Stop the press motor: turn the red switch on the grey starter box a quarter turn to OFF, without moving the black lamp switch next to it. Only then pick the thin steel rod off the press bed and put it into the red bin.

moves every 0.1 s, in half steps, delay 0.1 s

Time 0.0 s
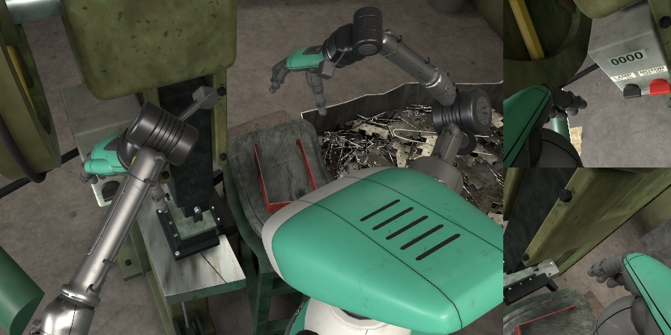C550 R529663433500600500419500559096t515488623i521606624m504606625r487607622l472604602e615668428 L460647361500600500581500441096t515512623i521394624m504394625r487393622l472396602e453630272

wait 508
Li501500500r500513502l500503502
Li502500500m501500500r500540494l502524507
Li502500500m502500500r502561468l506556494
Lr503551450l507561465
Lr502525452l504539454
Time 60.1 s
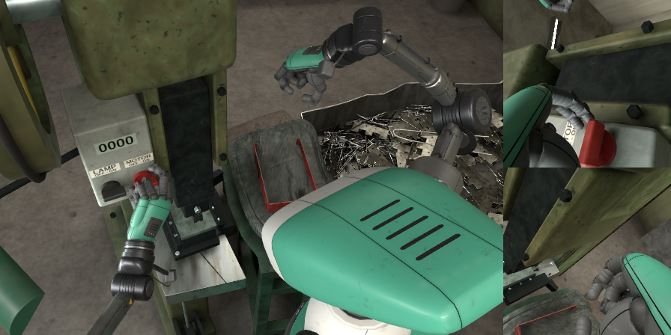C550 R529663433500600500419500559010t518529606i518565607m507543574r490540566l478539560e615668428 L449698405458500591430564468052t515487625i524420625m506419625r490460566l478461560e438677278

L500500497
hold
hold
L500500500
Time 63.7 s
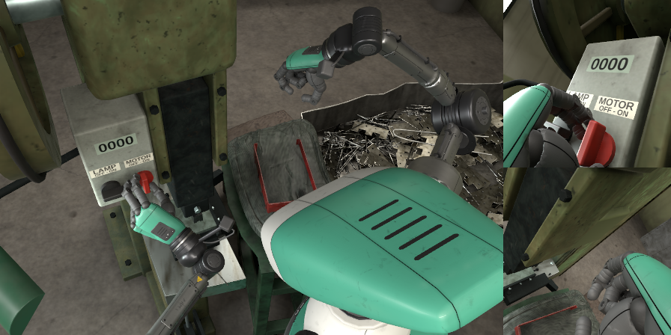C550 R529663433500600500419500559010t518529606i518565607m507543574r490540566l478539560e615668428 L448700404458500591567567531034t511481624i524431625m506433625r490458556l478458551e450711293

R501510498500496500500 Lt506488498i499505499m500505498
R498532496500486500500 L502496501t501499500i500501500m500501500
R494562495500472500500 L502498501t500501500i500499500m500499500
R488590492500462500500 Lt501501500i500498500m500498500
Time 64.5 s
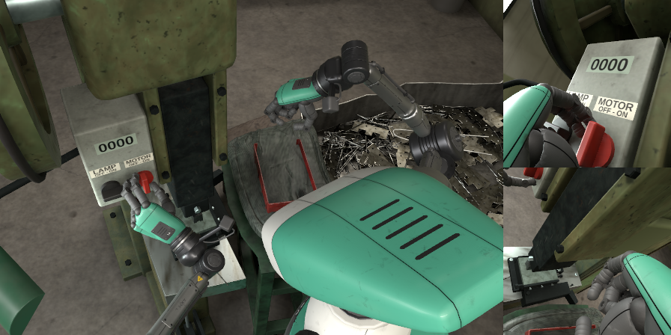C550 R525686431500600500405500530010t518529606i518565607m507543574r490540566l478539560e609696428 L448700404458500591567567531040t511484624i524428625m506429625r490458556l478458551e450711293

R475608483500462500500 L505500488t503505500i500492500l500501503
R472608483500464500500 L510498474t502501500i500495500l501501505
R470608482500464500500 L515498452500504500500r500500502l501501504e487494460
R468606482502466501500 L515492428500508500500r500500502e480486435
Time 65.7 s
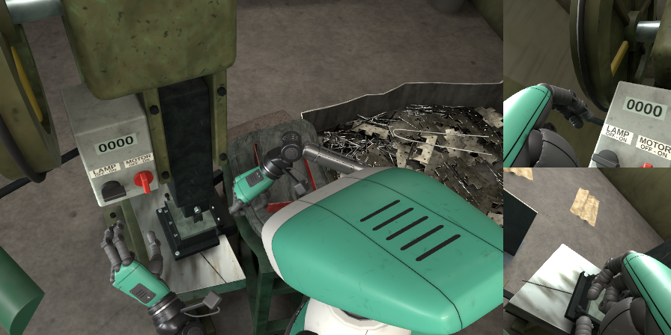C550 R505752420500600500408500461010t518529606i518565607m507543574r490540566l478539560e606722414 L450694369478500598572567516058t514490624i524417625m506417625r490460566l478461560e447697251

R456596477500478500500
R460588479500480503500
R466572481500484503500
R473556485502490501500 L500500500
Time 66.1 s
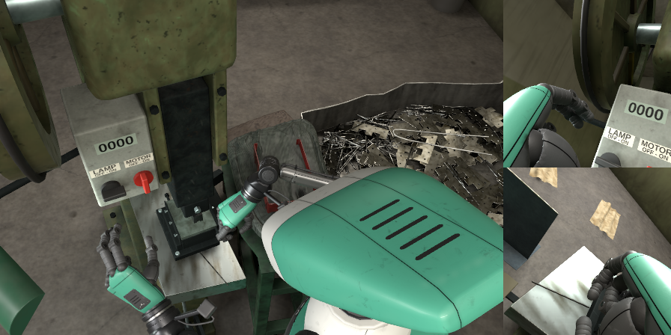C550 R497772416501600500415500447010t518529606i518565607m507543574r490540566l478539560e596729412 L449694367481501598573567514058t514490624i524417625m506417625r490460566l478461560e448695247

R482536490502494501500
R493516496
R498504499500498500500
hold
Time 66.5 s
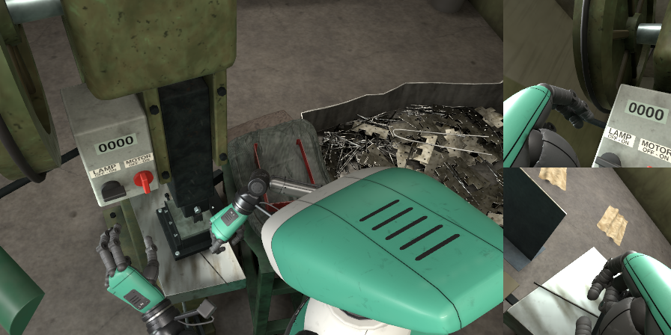C550 R493781414500600500418500442010t518529606i518565607m507543574r490540566l478539560e591731410 L449694367481500598573567514058t514490624i524417625m506417625r490460566l478461560e448695247

hold
hold
hold
hold
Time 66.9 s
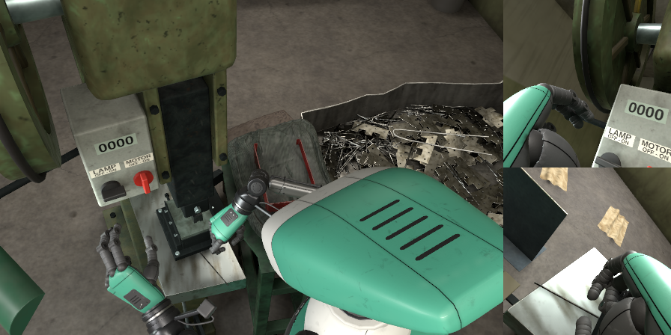C550 R493781413500600500419500442010t518529606i518565607m507543574r490540566l478539560e591731410 L449694367481500598573567514058t514490624i524417625m506417625r490460566l478461560e448695247

hold
hold
hold
hold
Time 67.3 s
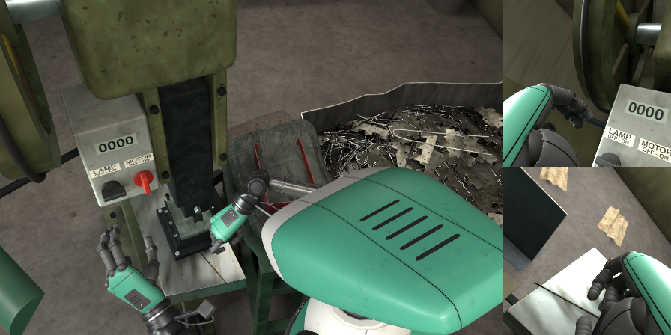C550 R493781413500600500419500442010t518529606i518565607m507543574r490540566l478539560e591731410 L449694367481500598573567514058t514490624i524417625m506417625r490460566l478461560e448695247

hold
hold
hold
hold
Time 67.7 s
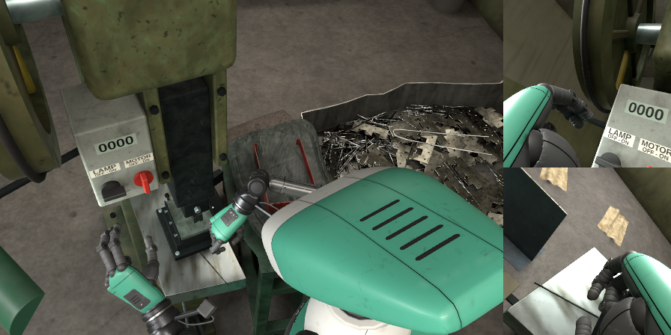C550 R493781414500600500419500442010t518529606i518565607m507543574r490540566l478539560e591731410 L449694367481500598573567514058t514490624i524417625m506417625r490460566l478461560e448695247

hold
hold
hold
hold
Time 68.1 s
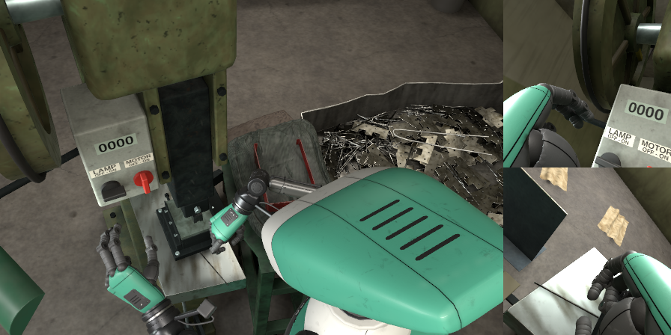C550 R493781414500600500419500442010t518529606i518565607m507543574r490540566l478539560e591731410 L449694367481500598573567514058t514490624i524417625m506417625r490460566l478461560e448695247

hold
hold
hold
hold
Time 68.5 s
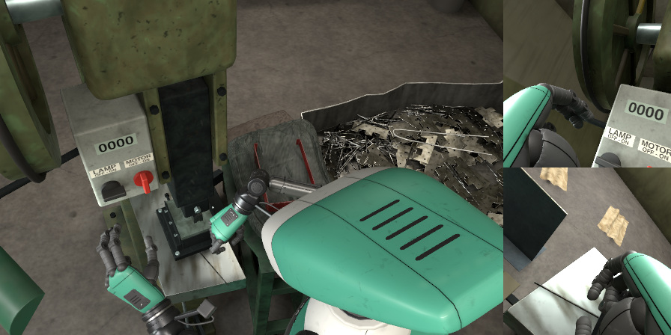C550 R493781414500600500419500442010t518529606i518565607m507543574r490540566l478539560e591731410 L449694367481500598573567514058t514490624i524417625m506417625r490460566l478461560e448695247

hold
hold
hold
hold
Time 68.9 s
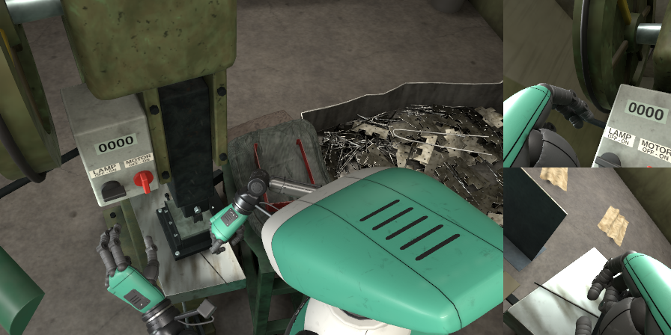C550 R493781414500600500419500442010t518529606i518565607m507543574r490540566l478539560e591731410 L449694367481500598573567514058t514490624i524417625m506417625r490460566l478461560e448695247

hold
hold
hold
hold
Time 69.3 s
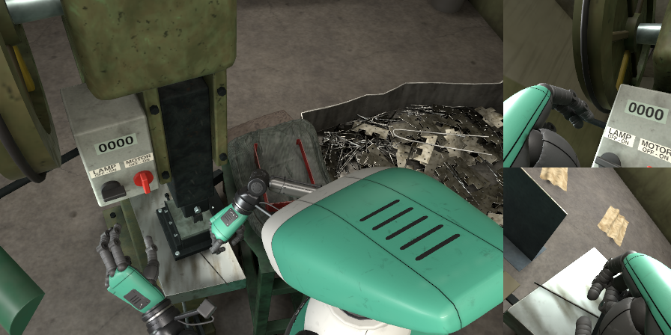C550 R493781414500600500419500442010t518529606i518565607m507543574r490540566l478539560e591731410 L449694367481500598573567514058t514490624i524417625m506417625r490460566l478461560e448695247

hold
hold
hold
hold
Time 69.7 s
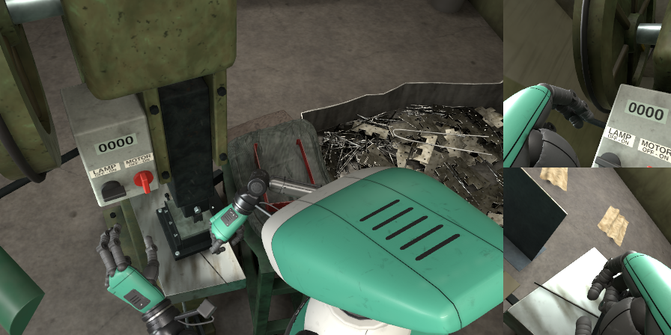C550 R493781413500600500419500442010t518529606i518565607m507543574r490540566l478539560e591731410 L449694367481500598573567514058t514490624i524417625m506417625r490460566l478461560e448695247

hold
hold
R492512493
R481526486
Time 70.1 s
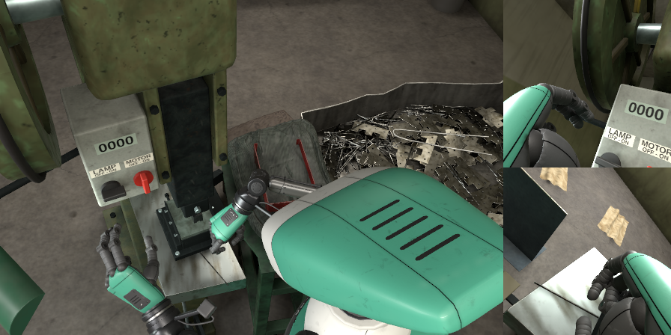C550 R493781414500600500419500442010t518529606i518565607m507543574r490540566l478539560e591731410 L449694367481500598573567514058t514490624i524417625m506417625r490460566l478461560e448695247

R470542479
R466552478
R469564478
R475566480
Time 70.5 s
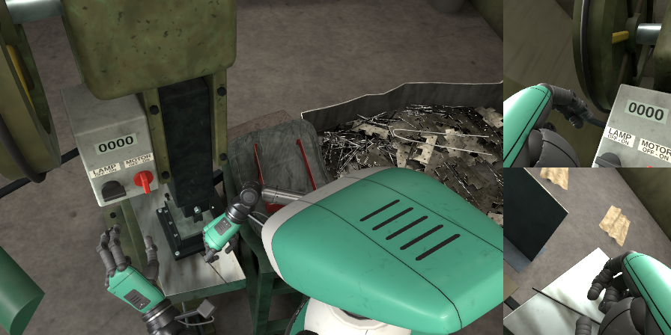C550 R488789410501600500419500442010t518529606i518565607m507543574r490540566l478539560e586735407 L449694367481500598573567514058t514490624i524417625m506417625r490460566l478461560e448695247

R485554487
R494536495
R498518499
hold
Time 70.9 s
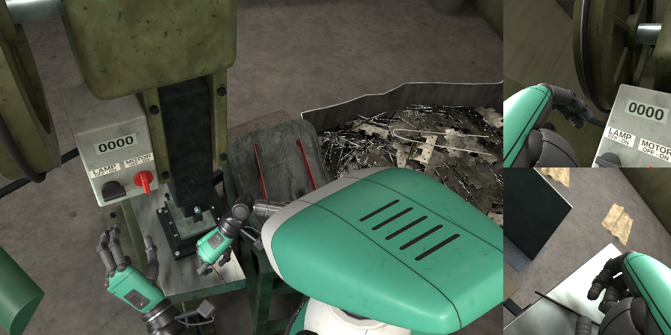C550 R484800407501600500419500442010t518529606i518565607m507543574r490540566l478539560e581737404 L449694367481501598573567514058t514490624i524417625m506417625r490460566l478461560e448695247

hold
hold
hold
hold
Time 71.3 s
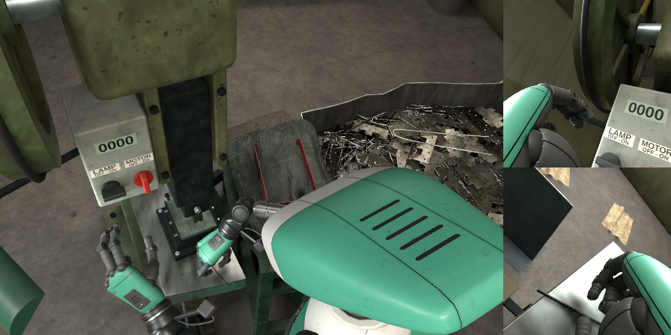C550 R484801407500600500419500442010t518529606i518565607m507543574r490540566l478539560e581737404 L449694367481500598573567514058t514490624i524417625m506417625r490460566l478461560e448695247

hold
hold
hold
hold
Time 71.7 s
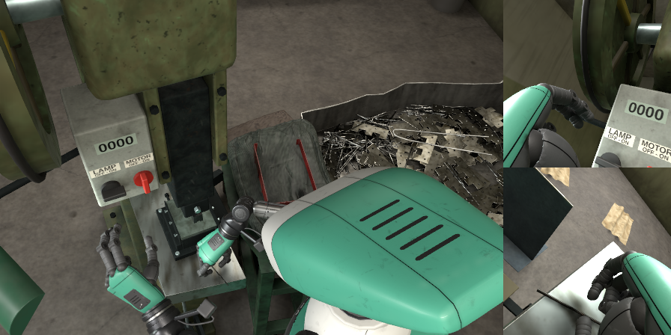C550 R484801407500600500419500442010t518529606i518565607m507543574r490540566l478539560e581737404 L449694367481500598573567514058t514490624i524417625m506417625r490460566l478461560e448695247

hold
hold
hold
hold
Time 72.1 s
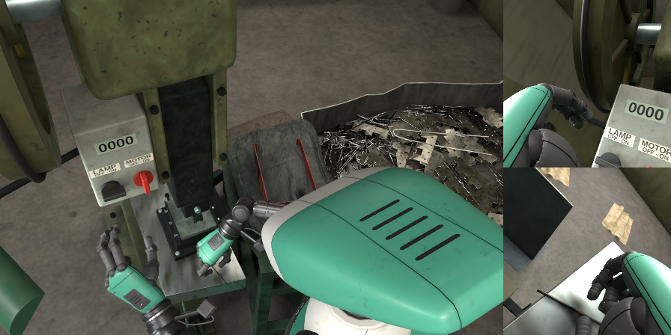C550 R484801407500600500419500442010t518529606i518565607m507543574r490540566l478539560e581737404 L449694367481500598573567514058t514490624i524417625m506417625r490460566l478461560e448695247

hold
hold
hold
hold
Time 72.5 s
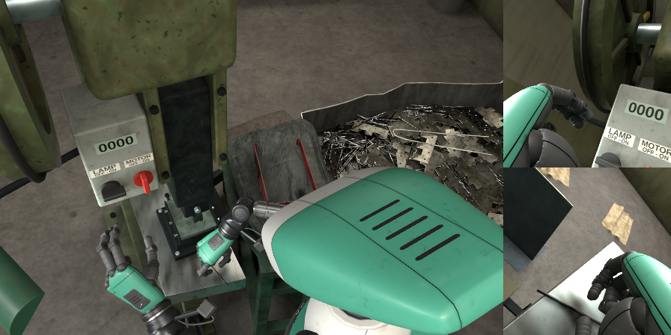C550 R484801407500600500419500442010t518529606i518565607m507543574r490540566l478539560e581737404 L449694367481500598573567514058t514490624i524417625m506417625r490460566l478461560e448695247

hold
hold
hold
hold
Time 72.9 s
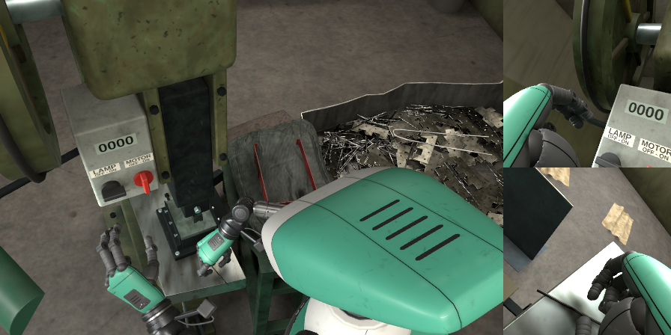C550 R484801407500600500419500442010t518529606i518565607m507543574r490540566l478539560e581737404 L449694367481500598573567514058t514490624i524417625m506417625r490460566l478461560e448695247

hold
hold
hold
hold
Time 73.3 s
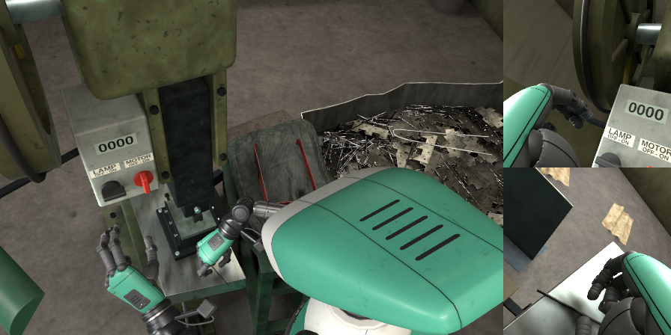C550 R484801407500600500419500442010t518529606i518565607m507543574r490540566l478539560e581737404 L449694367481500598573567514058t514490624i524417625m506417625r490460566l478461560e448695247

R500502500
R502506501
R502510501
R502510501
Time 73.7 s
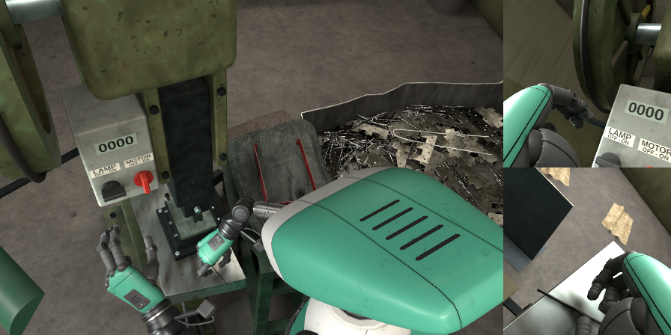C550 R484801407500600500419500442010t518529606i518565607m507543574r490540566l478539560e581738404 L449694367481500598573567514058t514490624i524417625m506417625r490460566l478461560e448695247

R500510500
R500508500
R500508500
R500508500
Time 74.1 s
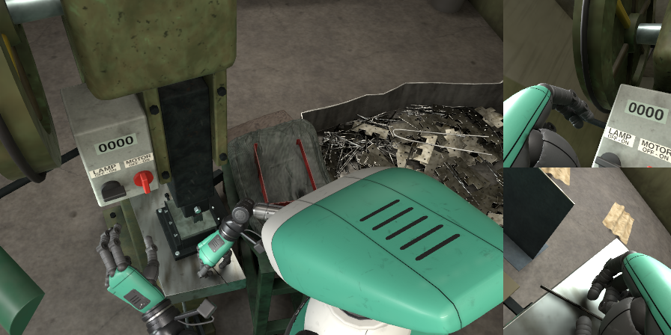C550 R484803408500600500419500442010t518529606i518565607m507543574r490540566l478539560e580738403 L449694367481500598573567514058t514490624i524417625m506417625r490460566l478461560e448695247

R500510500
R501510498
R501498498i500500501
Rt500499501
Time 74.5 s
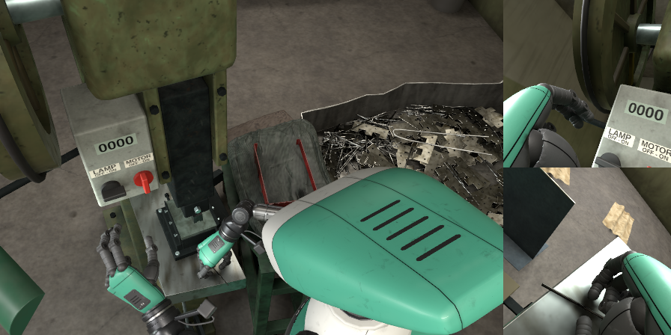C550 R484804408500600500419500442010t518530606i518565607m507543574r490540566l478539560e580738403 L449694367481500598573567514058t514490624i524417625m506417625r490460566l478461560e448695247

hold
hold
hold
hold
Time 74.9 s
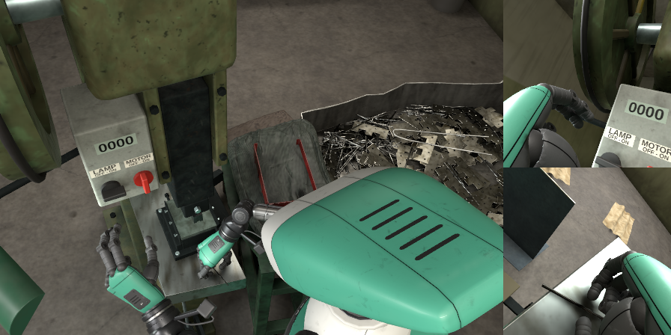C550 R484804408500600500419500442010t518529607i518565608m507543574r490540566l478539560e580738403 L449694367481500598573567514058t514490624i524417625m506417625r490460566l478461560e448695247

Rt500505499i500495500
hold
R500502500t500505500
Ri501495500
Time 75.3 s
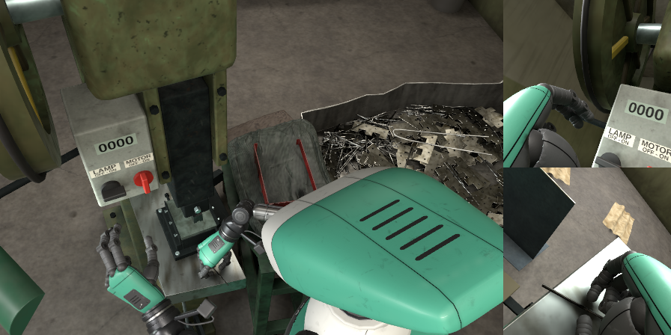C550 R484804408500600500419500442006t518532606i518561608m507543574r490540566l478539560e580738403 L449694367481500598573567514058t514490624i524417625m506417625r490460566l478461560e448695247

hold
Rt500501500i501496501
Rt500502500i500496501
Rt500503500i500496501
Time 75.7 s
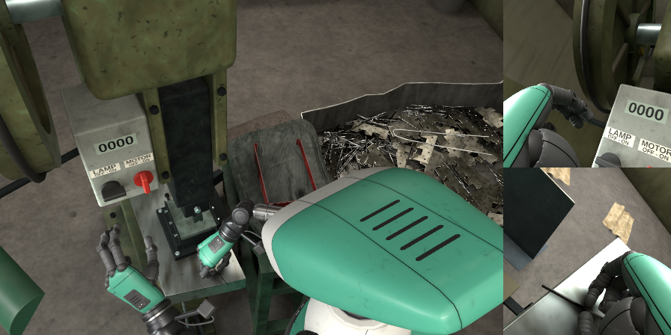C550 R484804407500600500419500442000t518535607i519557608m507543574r490540566l478539560e580738403 L449694367481500598573567514058t514490624i524417625m506417625r490460566l478461560e448695247

R502502501t500503500i500495500
Rt500503500
Rt500504500
Rt500501499i500499499
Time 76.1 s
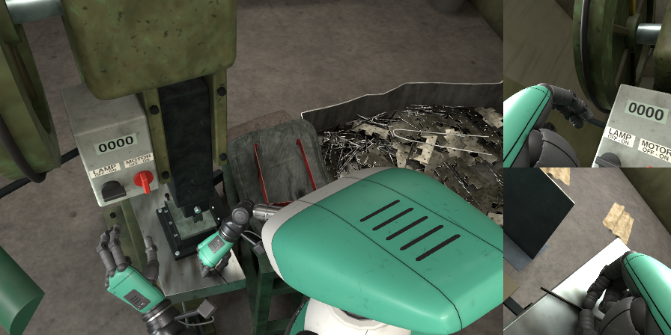C550 R484804407500600500419500442000t518537607i519552608m507543574r490540566l478539560e580738403 L449694367481500598573567514058t514490624i524417625m506417625r490460566l478461560e448695247

R502502501t500503497i501496497m500500498r500501498l500500498
Rt500505496i501494496m500500497r500500497l501500497
Rm500500497
Rt501506497i501494497m500500497r500500497l501501497
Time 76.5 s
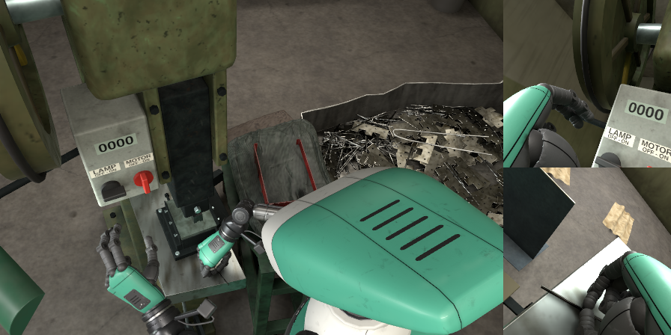C550 R484804408500600500419500442000t518538606i519552607m507544573r490540564l478539558e580738403 L449694367481500598573567514058t514490624i524417625m506417625r490460566l478461560e448695247

Rm500500497r500500497
R500500500m500500497l501500498
Rm500500497r500500497l500500498
hold
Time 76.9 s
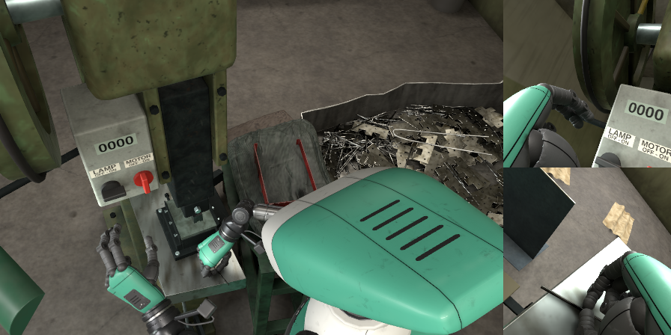C550 R484804408500600500419500442000t518538606i519552608m507544569r490540561l479540555e580738403 L449694367481500598573567514058t514490624i524417625m506417625r490460566l478461560e448695247

Rm500500497r500501497l500500498
hold
Rm500500497l500501498
hold
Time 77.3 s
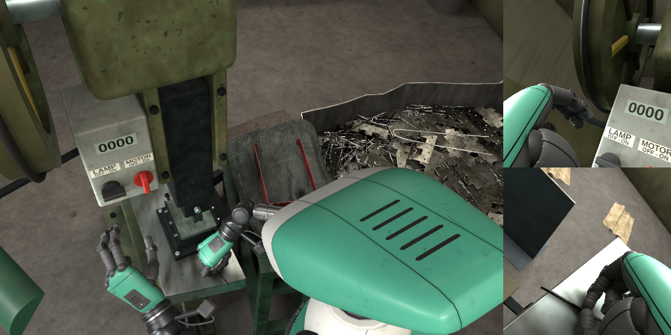C550 R484804408500600500419500442000t518538606i519552608m507544566r490541558l479540553e580738403 L449694367481500598573567514058t514490624i524417625m506417625r490460566l478461560e448695247

Rm500501498r500501499
hold
hold
Rr499501499l500501499
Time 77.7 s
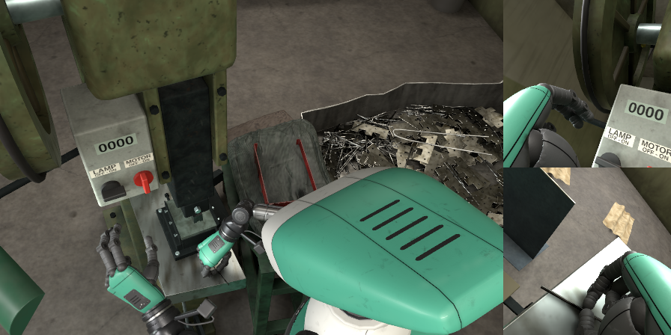C550 R484804408500600500419500442000t518538606i519552608m507545563r490541557l478541551e580738403 L449694367481500598573567514058t514490624i524417625m506417625r490460566l478461560e448695247

hold
hold
hold
hold
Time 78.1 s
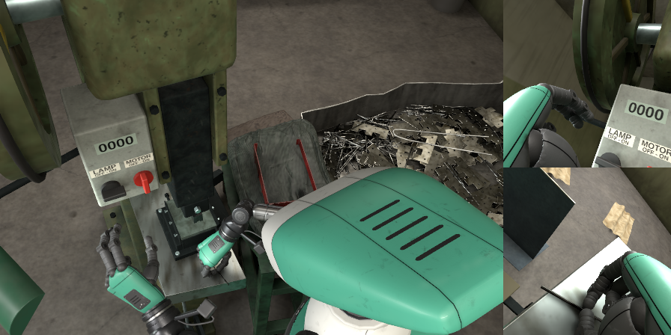C550 R484804408500600500419500442000t518538606i519552608m507545563r490542556l478542551e580738403 L449694367481500598573567514058t514490624i524417625m506417625r490460566l478461560e448695247

hold
hold
hold
hold
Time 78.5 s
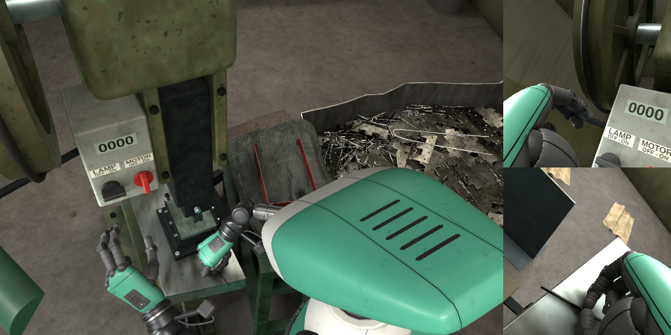C550 R484804408500600500419500442000t518538606i519552608m507545563r490542556l478542551e580738403 L449694367481500598573567514058t514490624i524417625m506417625r490460566l478461560e448695247

hold
hold
hold
hold
